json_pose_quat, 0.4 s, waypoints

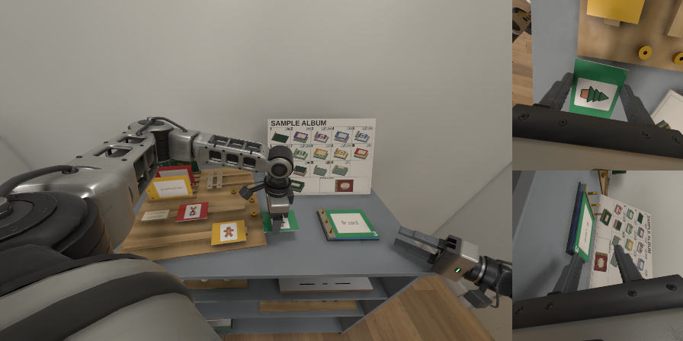R 567 -103 68, 11 98 -19, -17 20 96, 50. L 397 212 74, -1 0 -100, 75 67 -1, 73. Base. Camera 108 54 504, 63 49 -60, 62 -79 0
{"right": {"position": [0.567, -0.103, 0.068], "rotation": [0.098, -0.030, 0.770, 0.630], "gripper": 0.050}, "left": {"position": [0.397, 0.212, 0.074], "rotation": [0.005, -0.408, -0.913, 0.001], "gripper": 0.073}, "base": [0.000, 0.000, 0.000]}

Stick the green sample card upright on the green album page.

{"right": {"position": [0.567, -0.103, 0.067]}, "left": {"position": [0.510, 0.096, 0.073], "rotation": [0.002, -0.422, -0.907, -0.001], "gripper": 0.069}}
